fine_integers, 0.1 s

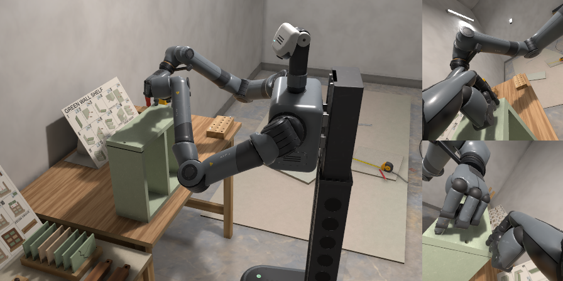R 593 -152 333, 8 31 -95, 51 81 30, 0, tips 23 43 81, 23 46 123, 6 44 75, -13 40 67. L 494 -126 334, -3 -34 -94, -13 94 -33, 0, tips 23 -45 81, 23 -47 123, 6 -44 75, -13 -40 67. Base. Camera 50 1472 1092, 17 -86 -48, -98 -18 -1
59313,-15179,33279,-8315,-29785,-5061,0,2300,4315,8074,2342,4635,12340,560,4375,7529,-1309,4004,6650,49371,-12608,33352,1872,-30366,5224,0,2349,-4453,8053,2345,-4667,12343,560,-4370,7483,-1312,-4046,6695,0,0,0

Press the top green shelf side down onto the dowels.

59440,-14891,31104,-8190,-29612,-4702,0,2315,4431,8074,2341,4524,12336,560,4411,7543,-1303,4004,6641,49409,-12774,31028,1812,-30246,4720,0,2345,-4465,8059,2343,-4450,12337,560,-4369,7472,-1306,-4047,6685,-1,0,2
